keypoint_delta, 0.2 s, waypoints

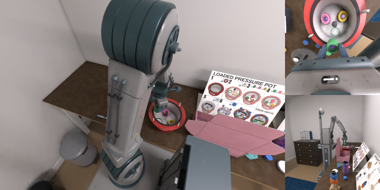R 85 592 394, -1 100 2, 24 2 -97, 40. Base. Head -68 50. Camera 767, 0 77 63, 100 0 0

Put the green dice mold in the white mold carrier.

R518515489502501490501500510 B500500500 E501500
